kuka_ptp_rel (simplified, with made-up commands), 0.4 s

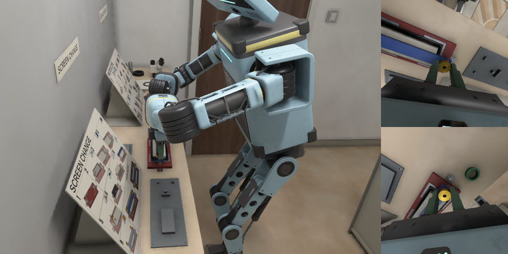R joints 58 31 -62 114 -130 102 109, 383 -132 828, 1 0 -100, -67 -75 0, 27. L joints 95 23 -105 108 -108 75 -83, 384 64 833, 0 0 -100, -14 99 0, 27. Torso joints 469. Base. Camera 437 1093 1518, -14 -87 -48, -99 13 6

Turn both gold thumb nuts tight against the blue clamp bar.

R: PTP_REL {A1 -3.10, A2 -1.78, A3 3.96, A4 -0.30, A5 -2.52, A6 2.90, A7 18.77}
R: GRIP(38.2)
L: PTP_REL {A1 1.42, A2 -0.30, A3 -1.72, A4 -0.21, A5 0.98, A6 -1.66, A7 -21.19}
L: GRIP(38.0)
